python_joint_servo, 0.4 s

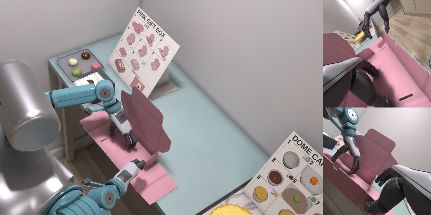R joints -5 19 -35 133 -32 -55 50, 415 -104 63, 50 16 -85, 86 -3 50, 59, tips 15 11 124, 21 84 125, 4 84 125. L joints 51 16 -44 75 67 -76 -52, 517 54 17, 1 1 -100, -7 100 1, 75, tips 15 -2 125, 21 -92 125, 4 -92 125. Torso joints 291. Base. Camera -206 -610 1319, 55 38 -74, 66 -74 11
right.servo_j([-0.095, 0.336, -0.613, 2.324, -0.566, -0.957, 0.874])
right.gripper.move(0.059)
right.move_thumb(0.015, 0.011, 0.124)
right.move_index(0.021, 0.084, 0.125)
right.move_middle(0.004, 0.084, 0.125)
left.servo_j([0.897, 0.276, -0.767, 1.307, 1.168, -1.326, -0.907])
left.gripper.move(0.075)
left.move_thumb(0.015, -0.002, 0.125)
left.move_index(0.021, -0.092, 0.125)
left.move_middle(0.004, -0.092, 0.125)
torso.move(0.291)
base.move(0.000, 0.000, 0.000)

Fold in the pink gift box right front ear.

right.servo_j([-0.140, 0.247, -0.607, 2.323, -0.741, -1.080, 0.874])
right.gripper.move(0.060)
right.move_thumb(0.015, 0.010, 0.125)
left.servo_j([0.900, 0.267, -0.784, 1.281, 1.150, -1.333, -0.903])
left.gripper.move(0.078)
left.move_middle(0.004, -0.098, 0.127)
